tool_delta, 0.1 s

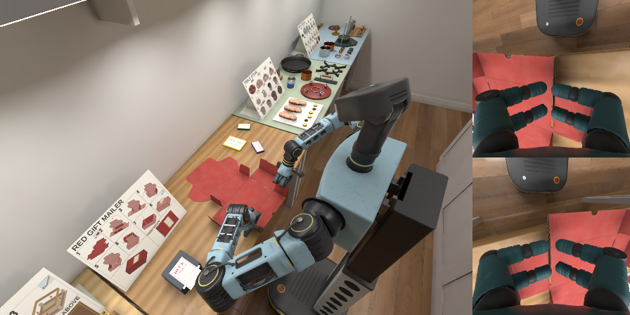R 165 998 727, -22 94 -26, -58 -34 -74, 7, tips 19 -10 106, 19 13 109, -19 13 109, -19 -7 103. L 0 997 516, 21 94 27, -58 34 -74, 5, tips 19 8 104, 19 -13 109, -19 -13 109, -19 8 104. Base. Camera 1059, -5 73 69, 100 7 0

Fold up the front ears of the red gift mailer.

R501531514499501500501t500499501i500500500m500500500r500496509 L500468516501500500502t500502504i500501500m500500500r500503505 B500500500
